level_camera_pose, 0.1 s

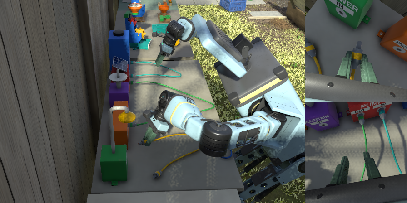R 26 812 1656, -43 90 -2, -4 1 100, 32. L -27 914 1114, -46 87 -18, -37 0 93, 19. Base. Camera 1802, 0 54 84, 100 0 0
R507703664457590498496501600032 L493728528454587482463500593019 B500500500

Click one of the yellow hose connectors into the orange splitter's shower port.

L491730542455589491481500598000
